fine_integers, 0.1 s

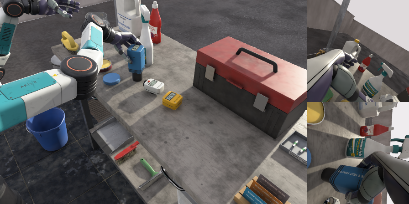R 695 81 1015, 33 -58 -74, 83 55 -6, 62, tips 16 7 123, 20 84 123, 4 84 123, -12 84 120, -28 86 105. L 554 295 1189, 69 -62 -38, -67 -74 -2, 93, tips 15 10 122, 21 -103 119, 4 -105 123, -13 -106 119, -28 -102 98. Camera 194 -696 1553, 47 59 -66, 78 -62 -1
69538,8056,101544,11483,21962,-5104,6198,1563,709,12318,2037,8417,12290,352,8395,12305,-1227,8408,11988,-2834,8603,10531,55445,29508,118895,21649,-8530,14724,9310,1497,969,12203,2128,-10345,11904,397,-10493,12290,-1257,-10561,11937,-2836,-10154,9840

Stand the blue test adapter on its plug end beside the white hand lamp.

69582,8073,101683,11480,21963,-5104,7608,1563,9,12118,2037,9317,12190,352,9295,12305,-1227,9308,11988,-2834,9303,10231,55449,29504,118893,21649,-8533,14728,9310,1497,969,12203,2128,-10343,11905,398,-10490,12291,-1257,-10562,11937,-2836,-10153,9841
